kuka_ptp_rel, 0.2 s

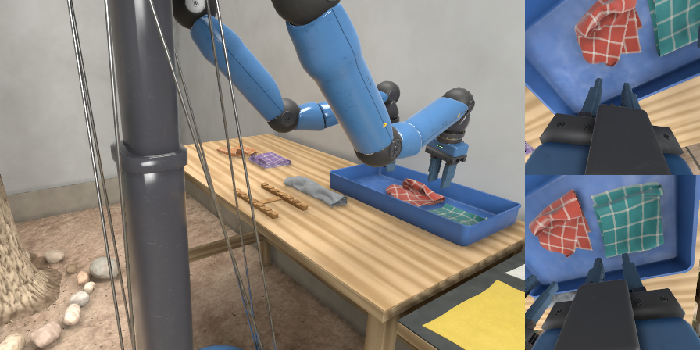R joints -4 33 75 6 -102 14, 643 -156 121, 10 11 -99, -14 -98 -12, 34. L joints -19 35 72 2 -98 -19, 632 11 121, 14 -7 -99, -62 -78 -3, 35. Torso joints 699. Base. Camera -332 -737 478, 52 79 -32, 84 -54 1

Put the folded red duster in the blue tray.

R: PTP_REL {A1 0.53, A2 -0.09, A3 0.00, A4 0.34, A5 0.07, A6 -0.43}
L: PTP_REL {A1 -0.49, A2 0.31, A3 -0.51, A4 -0.34, A5 0.12, A6 0.39}
SET_base({forward 0.0, left 0.9, turn_left -0.01})
